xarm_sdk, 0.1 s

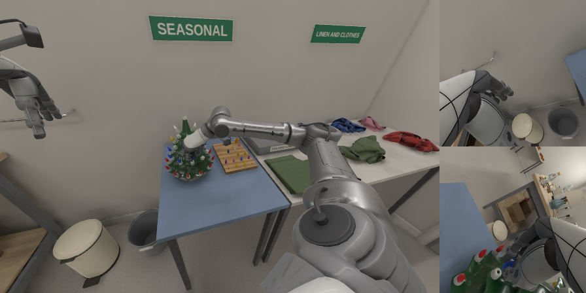R 626 -281 182, 42 -7 -90, 16 99 -1, 3, tips 17 39 134, 27 61 136, 7 57 134, -11 46 60. L 628 72 444, 0 0 -100, -100 0 0, 104, tips 9 10 133, 25 -112 135, 6 -113 135, -11 -113 131. Base. Head -37 33. Camera 126 -56 586, 67 -51 -55, -61 -80 0
right.set_servo_cartesian([625.7, -281.4, 182.2, -179.7, 25.5, 171.0])
right.set_gripper_position(28)
right.move_thumb(16.7, 39.4, 134.0)
right.move_index(26.9, 61.1, 136.3)
right.move_middle(6.9, 56.9, 134.2)
right.move_ring(-10.7, 46.1, 60.2)
left.set_servo_cartesian([628.0, 71.6, 443.9, 179.9, 0.1, -90.0])
left.set_gripper_position(850)
left.move_thumb(8.8, 9.9, 133.1)
left.move_index(24.9, -112.5, 134.8)
left.move_middle(6.5, -112.6, 135.3)
left.move_ring(-11.4, -113.2, 131.3)
base.move(0.0, 0.0, 0.0)
head.move(-37.3, 32.9)

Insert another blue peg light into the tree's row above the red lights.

right.set_servo_cartesian([625.9, -281.6, 181.9, -179.6, 25.5, 171.0])
right.set_gripper_position(0)
right.move_thumb(16.8, 43.0, 133.0)
right.move_index(24.8, 54.4, 134.0)
right.move_middle(6.8, 57.6, 134.5)
right.move_ring(-10.8, 45.6, 62.8)
left.set_servo_cartesian([628.4, 71.9, 443.6, 179.9, 0.1, -90.0])
base.move(0.1, 0.0, 0.0)
